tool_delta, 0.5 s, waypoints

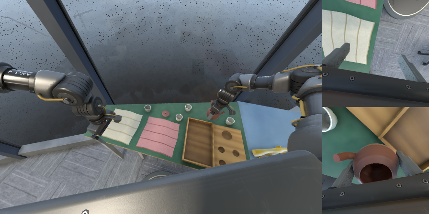R 378 644 427, 0 100 0, -78 1 -63, 90. L -260 511 237, 0 100 0, -30 0 -95, 110. Base. Camera 732, 0 79 61, 100 0 0

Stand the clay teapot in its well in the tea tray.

R635511500499500485492 L500499500
